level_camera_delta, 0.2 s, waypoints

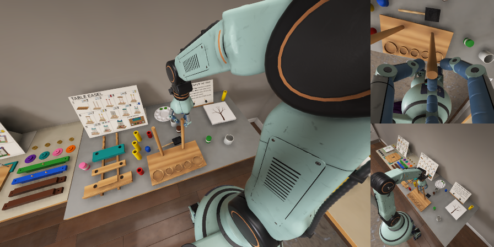R -13 461 370, 1 100 -1, 100 -1 5, 30, tips 0 -22 146, 20 12 146, -20 11 146. Base. Head -17 53. Camera 1562, 0 79 61, 100 0 0

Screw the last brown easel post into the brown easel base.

R500500500500446500501t500500500i500500500m500500500 E500500
